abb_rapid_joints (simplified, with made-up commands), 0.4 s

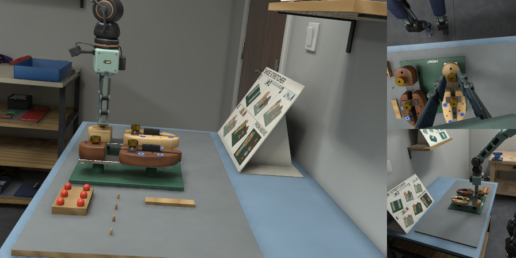R joints -62 38 -45 118 42 41 158, 414 182 932, 0 1 -100, -19 98 1, 34. Torso joints 414. Base. Camera 546 -1030 1229, 9 96 -25, 99 -7 10
MoveAbsJ [-62.3,37.7,-45.4,118.2,42.0,41.1,158.4], v10, fine, tool0;
g_MoveTo 33.9;
Set_torso [413.8];
Set_base [0.0,0.0,0.0];

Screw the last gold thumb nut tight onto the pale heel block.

MoveAbsJ [-59.8,36.4,-42.1,117.9,38.2,39.7,146.2], v40, fine, tool0;
g_MoveTo 32.0;
Set_base [0.0,-0.1,0.0];
